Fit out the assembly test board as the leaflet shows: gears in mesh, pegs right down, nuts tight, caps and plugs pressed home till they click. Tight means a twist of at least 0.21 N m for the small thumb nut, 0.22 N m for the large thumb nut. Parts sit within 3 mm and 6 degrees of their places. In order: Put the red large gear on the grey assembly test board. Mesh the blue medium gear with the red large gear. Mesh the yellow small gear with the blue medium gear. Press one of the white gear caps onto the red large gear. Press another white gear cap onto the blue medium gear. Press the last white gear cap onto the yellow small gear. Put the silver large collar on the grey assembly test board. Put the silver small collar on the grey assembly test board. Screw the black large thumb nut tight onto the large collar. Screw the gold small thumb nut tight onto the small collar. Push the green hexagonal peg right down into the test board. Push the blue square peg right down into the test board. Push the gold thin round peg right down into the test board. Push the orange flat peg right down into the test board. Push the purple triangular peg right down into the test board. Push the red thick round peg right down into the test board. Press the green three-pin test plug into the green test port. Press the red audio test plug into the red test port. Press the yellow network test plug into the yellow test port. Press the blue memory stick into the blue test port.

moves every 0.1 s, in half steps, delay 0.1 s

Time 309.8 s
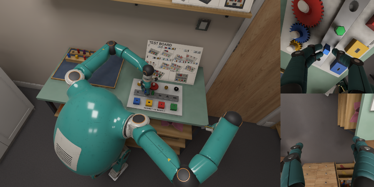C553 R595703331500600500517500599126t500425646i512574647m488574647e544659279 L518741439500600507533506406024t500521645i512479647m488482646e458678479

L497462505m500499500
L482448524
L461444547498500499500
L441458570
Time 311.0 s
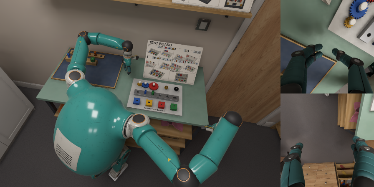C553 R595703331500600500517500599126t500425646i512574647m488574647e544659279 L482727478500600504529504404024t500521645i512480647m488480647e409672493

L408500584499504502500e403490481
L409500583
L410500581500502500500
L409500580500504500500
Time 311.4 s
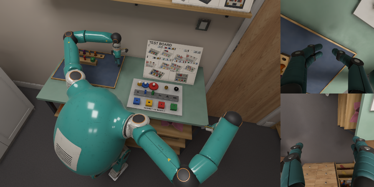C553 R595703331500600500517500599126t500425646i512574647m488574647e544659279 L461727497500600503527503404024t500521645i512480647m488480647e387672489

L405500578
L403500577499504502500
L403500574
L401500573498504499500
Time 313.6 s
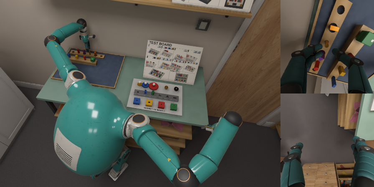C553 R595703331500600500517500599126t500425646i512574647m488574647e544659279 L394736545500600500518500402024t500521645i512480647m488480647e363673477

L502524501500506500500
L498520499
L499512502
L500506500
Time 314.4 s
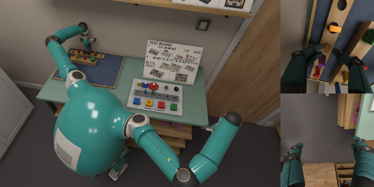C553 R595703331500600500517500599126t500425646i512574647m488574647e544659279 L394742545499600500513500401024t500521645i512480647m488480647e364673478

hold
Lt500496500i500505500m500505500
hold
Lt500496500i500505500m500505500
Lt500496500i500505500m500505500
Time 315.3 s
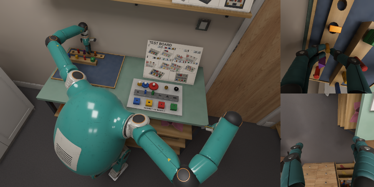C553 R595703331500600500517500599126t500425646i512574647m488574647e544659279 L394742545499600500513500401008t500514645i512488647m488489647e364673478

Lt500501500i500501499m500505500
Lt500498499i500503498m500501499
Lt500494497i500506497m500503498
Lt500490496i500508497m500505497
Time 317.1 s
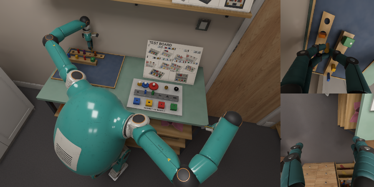C553 R595703331500600500517500599126t500425646i512574647m488574647e544659279 L405725536499600500513501401000t500510644i512489647m488498644e362669476

L598492428501500498500
L601496427
L605498429e540498526
L605500429500500500500e553500533
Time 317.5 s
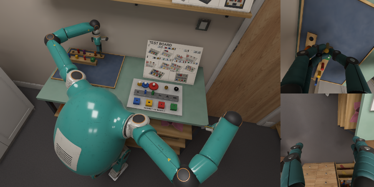C553 R595703331500600500517500599126t500425646i512574647m488574647e544659279 L427722520499600503513503401000t500510644i512489647m488498644e365669478

L604500431e561504535
L600502429
L601500427500500500500
L599500427
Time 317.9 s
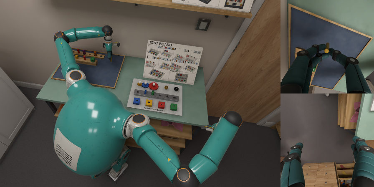C553 R595703331500600500517500599126t500425646i512574647m488574647e544659279 L450722505499600503513503401000t500510644i512489647m488498644e379670486

L599500422501500498500t500494498i500512495
L594500419e592498518
L589500416501500498500e596496511
L586500410e602498505
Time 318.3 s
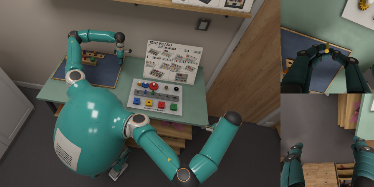C553 R595703331500600500517500599126t500425646i512574647m488574647e544659279 L472722488499600504513504401000t500510645i512489647m488498644e399671492

L581500405502500501500e604492497
L574502401
L567508398
L558516397501500498500
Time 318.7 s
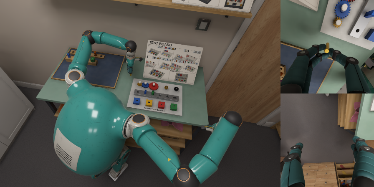C553 R595703331500600500517500599126t500425646i512574647m488574647e544659279 L491722467498600506513506401000t500510645i512489647m488498644e423669492

L550526400
L537536415
L522542443
L509538471
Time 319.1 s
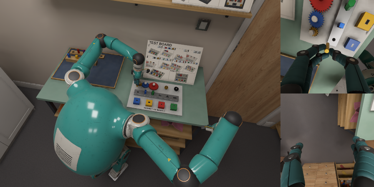C553 R595703331500600500517500599126t500425646i512574647m488574647e544659279 L502728445499600507513507401000t500510645i512489647m488498644e443671486

L504528489
L501514498e504500497
L500506500
L500502500
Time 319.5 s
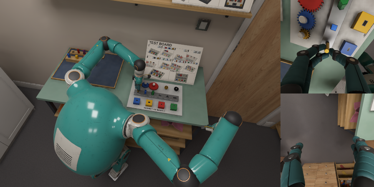C553 R595703331500600500517500599126t500425646i512574647m488574647e544659279 L504734441499600506513506401000t500510645i512489647m488498644e446674485

hold
hold
hold
L497504501502500496500
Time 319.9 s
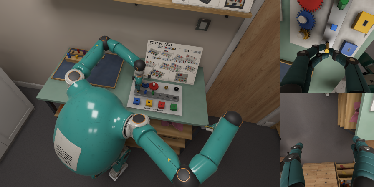C553 R595703331500600500517500599126t500425646i512574647m488574647e544659279 L504734441499600506513506401000t500510645i512489647m488498644e446674485

L496506503501500494500
L496508503501500494500
L499510502
L500512500
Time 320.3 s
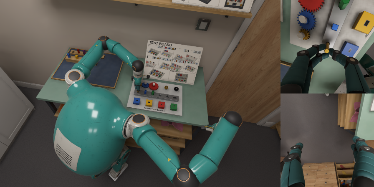C553 R595703331500600500517500599126t500425646i512574647m488574647e544659279 L503736442503600507513507401000t500510645i512489647m488498644e445675486

L500512500
L500508500
hold
hold
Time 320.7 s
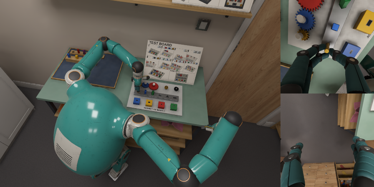C553 R595703331500600500517500599126t500425646i512574647m488574647e544659279 L503738442503600507513507401000t500510645i512489647m488498644e445676486

L500508500
L500516500
L500520500
L500518500
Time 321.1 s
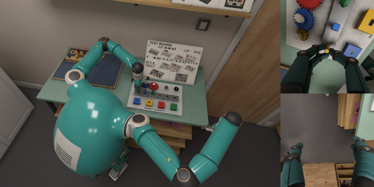C553 R595703331500600500517500599126t500425646i512574647m488574647e544659279 L503740442503600507513507401000t500510645i512489647m488498644e445677486

hold
L500500500
hold
L500500500
hold
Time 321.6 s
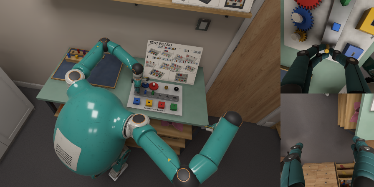C553 R595703331500600500517500599126t500425646i512574647m488574647e544659279 L503742442503600507513507401000t500510645i512489647m488498644e445678486

hold
Lt500497499i500506498
Lt500499500i500501500
Lt500502500i500499500m500498500
Lt500503500i500497500m500497501
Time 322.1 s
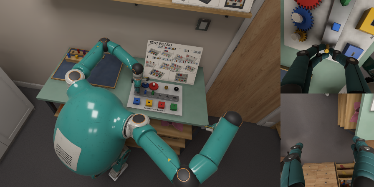C553 R595703331500600500517500599126t500425646i512574647m488574647e544659279 L503741442503600507513507401001t500511645i512488648m488498644e445678486

Lt500504499i500497499m500495500
Lt500508500i500492499m500488501
Lm500487501
Li500495500m500488502
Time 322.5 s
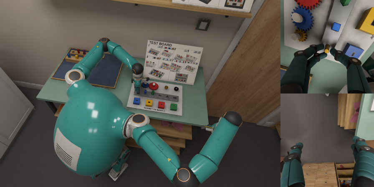C553 R595703331500600500517500599126t500425646i512574647m488574647e544659279 L503742442503600507513507401017t500519645i512481647m488488645e445678486

hold
Lt500501500m500496501
L500488500
L500468500
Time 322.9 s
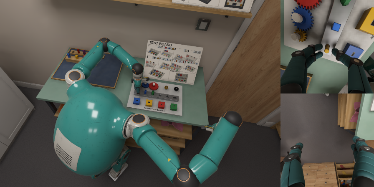C553 R595703331500600500517500599126t500425646i512574647m488574647e544659279 L503741442503600507513507401023t500521645i512480647m488481646e445678486

L499444506500492500500
L495424518500480500500
L490424531499466497500
L486442542497450496500
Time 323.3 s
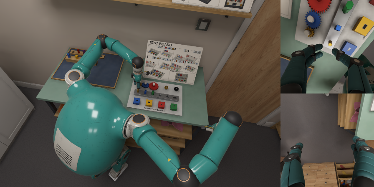C553 R595703331500600500517500599126t500425646i512574647m488574647e544659279 L502728444503600507523507403023t500521645i512480647m488481646e443672486

L482458549497440496500e454470509
L478470552496438498500
L476478553496440498500
L473484554499440497500
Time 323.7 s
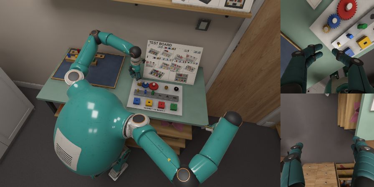C553 R595703331500600500517500599126t500425646i512574647m488574647e544659279 L498719455503600506563503423023t500521645i512480647m488481646e433666488

L471490553499438497500
L470492552496438498500
L467494553496438498500
L465496552499438497500
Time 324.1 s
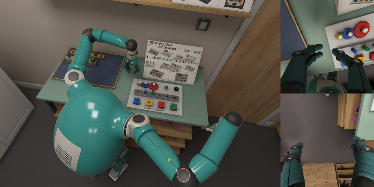C553 R595703331500600500517500599126t500425646i512574647m488574647e544659279 L491716467503600505592500460023t500521645i512480647m488481646e422665490

L464498549499440497500e449494502
L463500548498440499500e453492499
L461500547498438499500
L457500545498438499500
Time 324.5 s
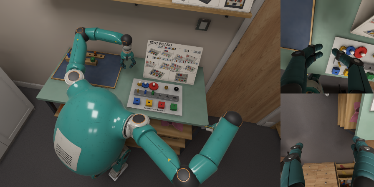C553 R595703331500600500517500599126t500425646i512574647m488574647e544659279 L483716478502600505600498506023t500521645i512480647m488481646e410664491

L455500544499438497500
L455500541499440497500
L454500539498440499500
L452500538498440499500
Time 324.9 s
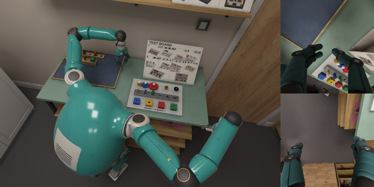C553 R595703331500600500517500599126t500425646i512574647m488574647e544659279 L473716487502600504585496552023t500521645i512480647m488481646e399664490

L450500537498438499500
L450500534498438499500e453494486
L450500534498440499500
L448498533498440499500
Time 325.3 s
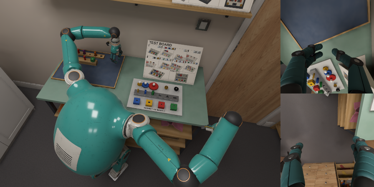C553 R595703331500600500517500599126t500425646i512574647m488574647e544659279 L461716495502600504552496585023t500521645i512480647m488481646e388664488

L447500530498438499500
L445500529498438499500
L446500528498440499500
L446500528499440502500
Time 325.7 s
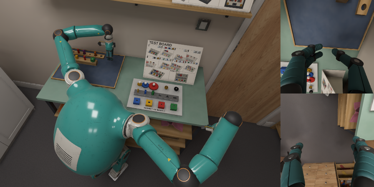C553 R595703331500600500517500599126t500425646i512574647m488574647e544659279 L449716502502600502507497600023t500521645i512480647m488481646e377665484

L444500527499440502500
L444500524498438499500
L444500524498438499500
L444500524500440500500
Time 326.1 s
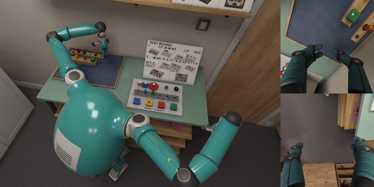C553 R595703331500600500517500599126t500425646i512574647m488574647e544659279 L437716507501600502461499592023t500521645i512480647m488481646e368665479

L442500523499440502500
L442500523499438502500
L443502521500438500500
L442502519500438500500
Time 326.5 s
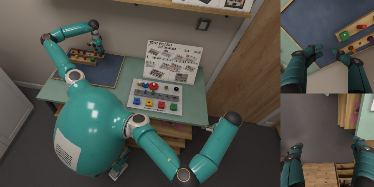C553 R595703331500600500517500599126t500425646i512574647m488574647e544659279 L424716512500600501423499564023t500521645i512480647m488481646e361666474

L441502520497440501500
L441504520497440501500
L437510520500440500500
L428516523500446500500e473508474
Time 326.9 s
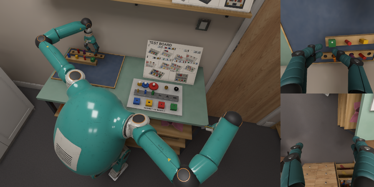C553 R595703331500600500517500599126t500425646i512574647m488574647e544659279 L411717517500600500402500522023t500521645i512480647m488481646e355666469

L434522521499460502500
L453530515500480500500
L475526509502494501500
L492512502
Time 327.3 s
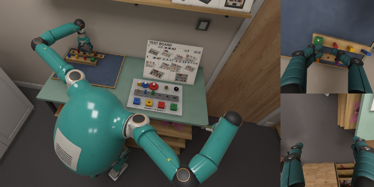C553 R595703331500600500517500599126t500425646i512574647m488574647e544659279 L398723520500600500400500497023t500521645i512480647m488481646e350667464

hold
L500500500
hold
B501498500
B504492500
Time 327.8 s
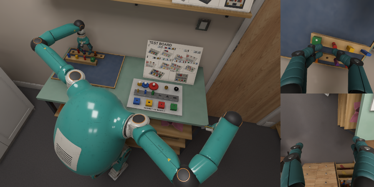C553 R595703331500600500517500599126t500425646i512574647m488574647e544659279 L398724521500600500400500497023t500521645i512480647m488481646e350667463

B508484499
B511477499
B513472499
B514471499
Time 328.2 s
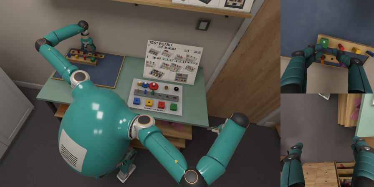C553 R604703329500600500517500598126t500425646i512574647m488574647e550659278 L406724519500600500400500497023t500521645i512480647m488481646e357667462

B513473498
B511477499
B508483499
B504491500
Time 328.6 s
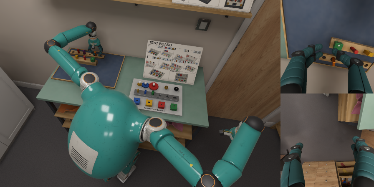C553 R617703325500600500518500598126t500425646i512574647m488574647e563659275 L420723517500600500400500498023t500521645i512480647m488481646e371667460

hold
hold
hold
hold
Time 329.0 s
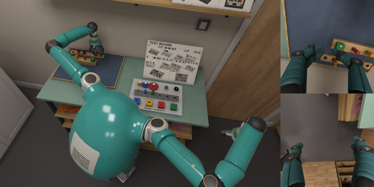C553 R617703325500600500518500598126t500425646i512574647m488574647e565659274 L421724516500600500400500498023t500521645i512480647m488481646e373667459

hold
hold
hold
L493500517
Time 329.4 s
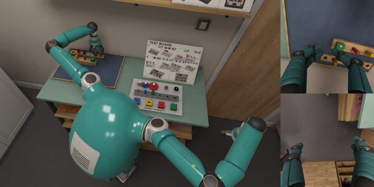C553 R617703325500600500518500598126t500425646i512574647m488574647e565659274 L421723516500600500400500498023t500521645i512480647m488481646e373667459

L484502537
L474506561
L466510579
L461518588
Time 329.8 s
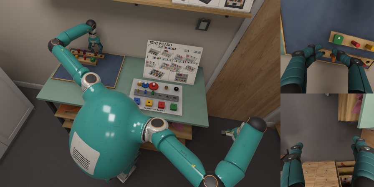C553 R617703325500600500518500598126t500425646i512574647m488574647e565659274 L415724529500600500400500498023t500521645i512480647m488481646e378667464

L462528586
L472538564
L483540539
L491530520
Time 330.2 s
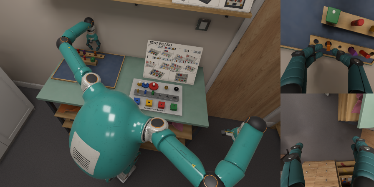C553 R618703325500600500518500598126t500425646i512574647m488574647e565659274 L409732543500600500400500498023t500521645i512480647m488481646e386670472

L496518507
L499510502
hold
hold
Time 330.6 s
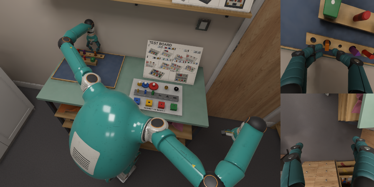C553 R618703325500600500518500598126t500425646i512574647m488574647e565659274 L408735544500600500400500498023t500521645i512480647m488481646e386671473

L500500500
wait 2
L501512498
L501524498502500501500
L501528498
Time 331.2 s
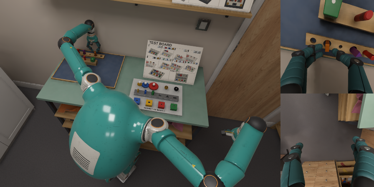C553 R618703325500600500518500598126t500425646i512574647m488574647e565659274 L409736544500600501400500498023t500521645i512480647m488481646e386671473

L498526499
L500520500
L500514500
hold
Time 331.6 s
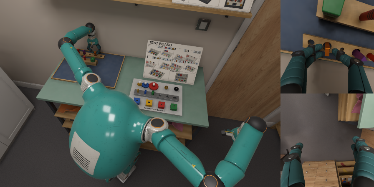C553 R617703325500600500518500598126t500425646i512574647m488574647e565659274 L409741544499600501400499498023t500521645i512480647m488481646e386672473

L500502500
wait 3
Lt500496501i500505500m500504501
hold
Lt500495500i500506500m500505500
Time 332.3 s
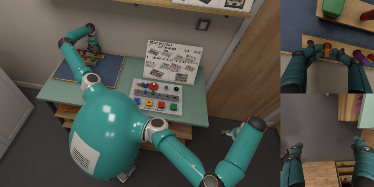C553 R618703325500600500518500598126t500425646i512574647m488574647e565659274 L408742544499600501400499498022t500520645i512481647m488481646e386672473

Lt500494500i500506500m500506500
Lt500494500i500506500m500506500
Lt500494500i500506500m500506500
Lt500497499i500503499m500502499
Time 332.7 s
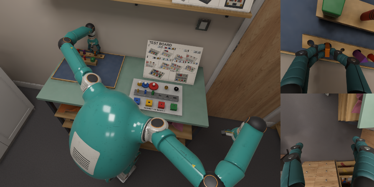C553 R618703325500600500518500598126t500425646i512574647m488574647e565659274 L409742544499600501400499498009t500514646i512487647m488487647e386672473

Lt500492496i500506497m500506497
Lt500488493i500509495m500509495
Lt500486493i500510495m500510495
Li500511496m500511496
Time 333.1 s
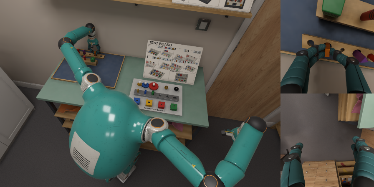C553 R617703325500600500518500598126t500425646i512574647m488574647e565659274 L408742544499600501400499498007t500513646i512488647m488488647e386672473

L500500500t500487495
hold
hold
hold
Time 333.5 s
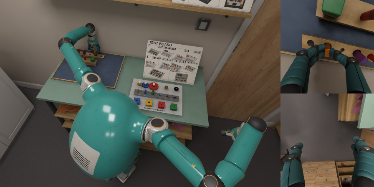C553 R618703325500600500518500598126t500425646i512574647m488574647e565659274 L408742544499600501400499498007t500512645i512488647m488488647e386672473

L500486500
L503470499
L508456493
L522446485500504500500
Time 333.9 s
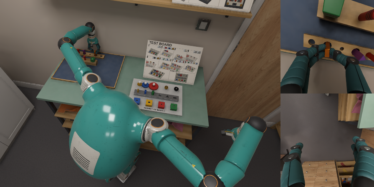C553 R617703325500600500518500598126t500425646i512574647m488574647e565659274 L409739543499600501400499498007t500512645i512488647m488488647e386671473

L550448466500510500500
L577456446499518502500
L593472434497526501500
L597484430498532499500
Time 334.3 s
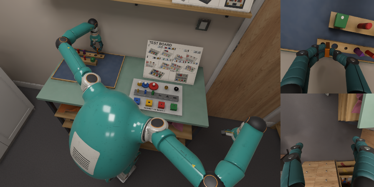C553 R617703325500600500518500598126t500425646i512574647m488574647e565659274 L419728536499600501400499506007t500512645i512488647m488488647e384669470

L602492426496534498500
L599496427496534500500
L602500426498534499500e527492517
L602500426498534499500
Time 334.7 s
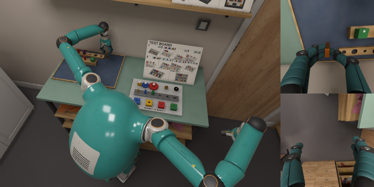C553 R617703325500600500518500598126t500425646i512574647m488574647e565659274 L444726518499600500406499534007t500512645i512488647m488488647e387668473

L599498427496534498500
L599502427496534498500
L599500427498532499500
L600500425498534499500e570494531
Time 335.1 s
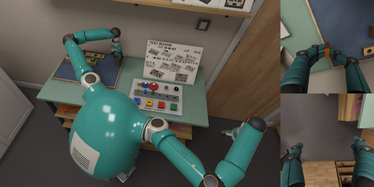C553 R618703325500600500518500598126t500425646i512574647m488574647e565659274 L464726504499600500416500554007t500512645i512488647m488488647e395667478

L602500426498534499500e580492530
L598500428498534499500e588496527
L598500428496534498500e592496523
L601500427496534498500
